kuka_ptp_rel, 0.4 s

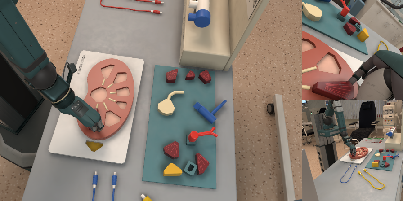R joints 9 43 127 -28 -1, 525 -62 904, 1 -1 -100, 99 -16 1, 22, tips 16 20 124, 15 69 125, 6 45 63. Torso joints 752. Camera 779 -253 1664, -15 42 -90, 90 44 5

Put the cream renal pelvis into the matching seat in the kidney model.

PTP_REL {A1 -0.01, A2 -3.06, A3 1.02, A4 2.07, A5 0.01}
GRIP(30.5)
SET_thumb({thumb_x 0.4, thumb_y -2.0, thumb_z 0.1})
SET_index({index_x 0.1, index_y 6.6, index_z 0.1})
SET_middle({middle_x 0.0, middle_y -1.0, middle_z 9.1})
